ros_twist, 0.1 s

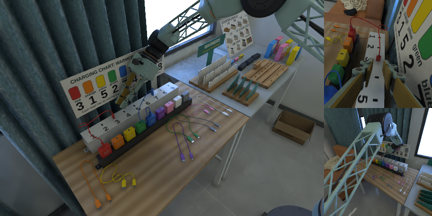R 1026 371 157, 6 72 -69, 100 -4 5, 29. Camera 370 715 744, 55 -51 -66, -69 -72 -2

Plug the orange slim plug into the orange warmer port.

twist: {linear: {x: -0.035, y: -0.011, z: 0.061}, angular: {x: -0.05, y: 0.07, z: -0.05}}
gripper: {position: 0.029}
